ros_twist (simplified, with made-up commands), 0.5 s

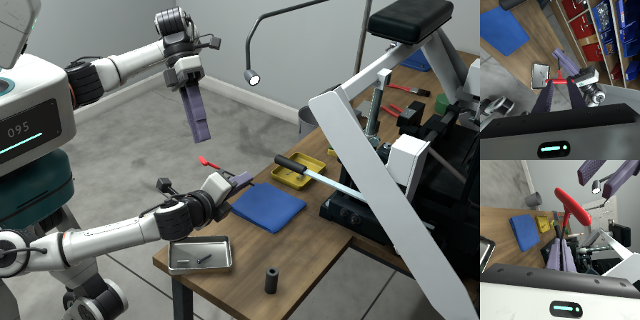R 520 302 932, -8 97 -22, 38 23 89, 4. L 420 269 1023, 55 -26 -80, 69 -40 60, 35. Camera 1056 -463 1632, -48 67 -57, 80 60 4

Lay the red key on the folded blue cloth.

right_twist: {linear: {x: -0.020, y: -0.014, z: -0.030}, angular: {x: -0.04, y: -0.22, z: 0.17}}
right_gripper: {position: 0.000}
left_twist: {linear: {x: -0.005, y: 0.002, z: -0.035}, angular: {x: 0.25, y: -0.02, z: -0.15}}
left_gripper: {position: 0.035}
